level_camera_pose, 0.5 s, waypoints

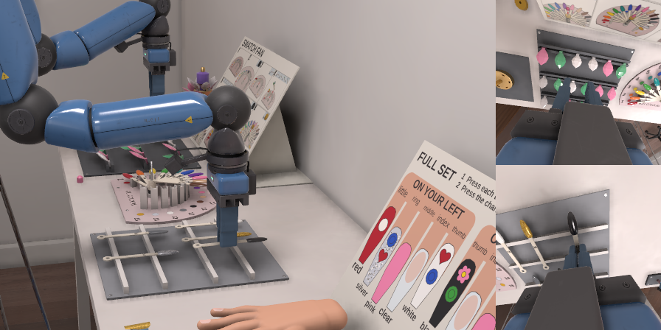R -28 543 1289, 0 100 0, 27 0 -96, 7. L -214 460 1962, 1 100 0, 27 0 -96, 31. Base. Camera 594, 0 31 95, 100 -1 0
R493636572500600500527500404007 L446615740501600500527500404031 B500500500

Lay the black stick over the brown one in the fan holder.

R485623592500600500505500400000 L446615741
